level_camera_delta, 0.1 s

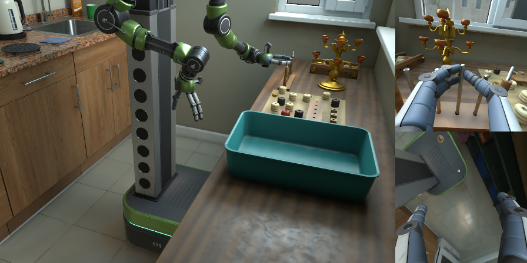R -30 573 1267, 4 100 -2, 68 -5 -73, 126, tips 0 -75 146, 12 74 147, -12 74 147. L 481 494 1744, 93 -1 -36, -36 -1 -93, 2, tips 0 12 144, 12 -8 146, -12 -8 146. Base. Camera 1376, 1 46 89, 100 -3 0

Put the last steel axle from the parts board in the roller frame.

R500500500500500500500 L500506500500500500498t500492497i500508497m500508497
